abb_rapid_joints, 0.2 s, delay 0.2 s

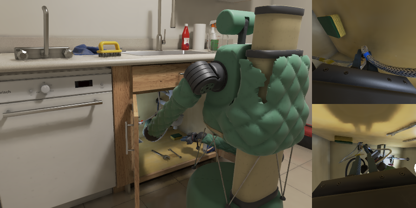R joints -14 10 -18 108 -14 -25 4, 638 -126 93, 91 18 -38, -29 92 -27, 20. L joints 39 9 -48 53 66 -51 -2, 904 -61 34, 21 -61 -76, 38 77 -51, 15. Torso joints 284. Base. Camera -742 991 906, 82 -50 -28, -52 -85 1
T_ROB_R: MoveAbsJ [-13.9,10.3,-17.6,108.2,-14.1,-25.5,3.9], vmax, fine, tool0;
T_ROB_R: g_MoveTo 20.0;
T_ROB_L: MoveAbsJ [39.4,8.5,-48.3,53.1,66.2,-50.8,-2.3], vmax, fine, tool0;
T_ROB_L: g_MoveTo 15.5;
Set_torso [283.7];
Set_base [0.0,0.0,0.0];

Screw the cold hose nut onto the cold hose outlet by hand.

T_ROB_R: MoveAbsJ [-13.9,10.3,-17.6,108.3,-14.1,-25.5,3.9], vmax, fine, tool0;
T_ROB_L: MoveAbsJ [43.0,9.2,-64.2,61.1,26.6,-55.6,25.3], vmax, fine, tool0;
T_ROB_L: g_MoveTo 30.5;
Set_base [0.1,-0.1,0.0];
